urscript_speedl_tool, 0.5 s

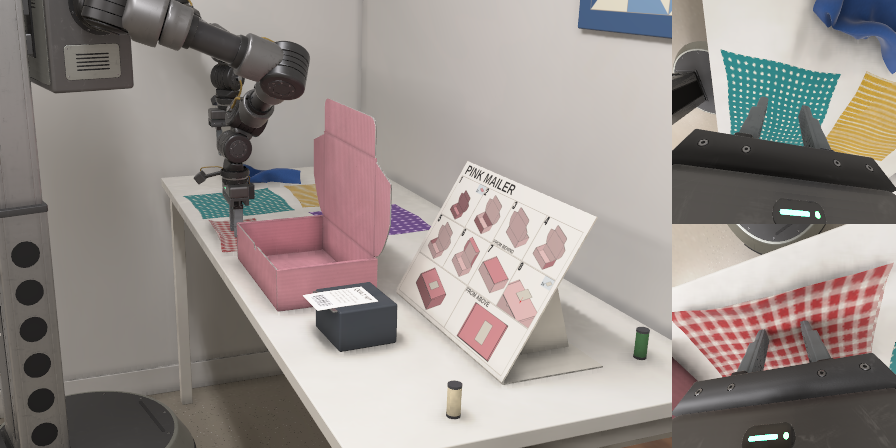R -243 619 1996, 0 100 0, -29 0 96, 46. L -299 498 2369, 0 100 0, 95 -1 32, 44. Base. Camera 1412, 0 29 96, 100 -1 0

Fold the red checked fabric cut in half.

speedl(in_tool([0.000, 0.000, 0.001, 0.00, 0.00, 0.00]), a=5) # right
rq_move(162) # right
speedl(in_tool([0.000, 0.000, 0.000, 0.00, 0.00, 0.00]), a=5) # left
rq_move(151) # left
set_base([0.000, 0.000, 0.000])
